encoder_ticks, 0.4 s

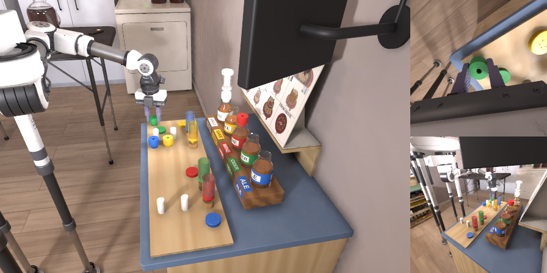R joints -110 98 102 120 89 75 90, 502 328 36, 0 1 -100, 99 -17 0, 31. Torso joints 623. Base. Camera 674 -652 606, 3 83 -56, 100 -3 1
797,3166,3207,3415,3061,2907,3077,31,623,0,0,2048

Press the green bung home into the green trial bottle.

827,3220,3121,3419,2973,2955,3046,28,623,0,0,2048
